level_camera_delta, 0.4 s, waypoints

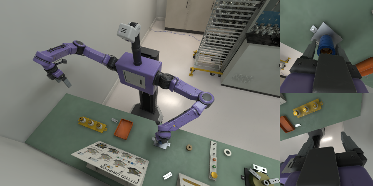R -577 632 567, 0 100 0, -88 0 47, 94. L 97 960 253, 0 100 0, -99 0 -15, 66. Base. Camera 1021, -5 81 58, 100 7 0

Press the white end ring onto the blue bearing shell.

R500500501500500500500 L504467497500499500500
